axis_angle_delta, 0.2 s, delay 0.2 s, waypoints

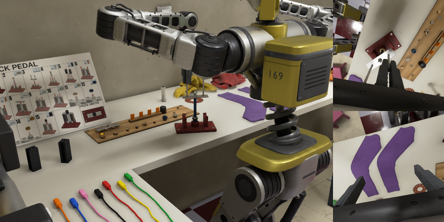R 300 -291 1052, 0 0 -100, 0 100 0, 110. L 321 81 1013, 0 0 -100, 98 22 0, 5. Base. Camera -619 805 1347, 78 -52 -36, -57 -82 -3

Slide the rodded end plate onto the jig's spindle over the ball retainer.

right position: 0.0 0.0 0.0
left position: 0.0 0.0 -0.1; rotation: 0.41 0.69 -0.60 0.6; gripper: 0.0
base: 0.0 0.0 0.0
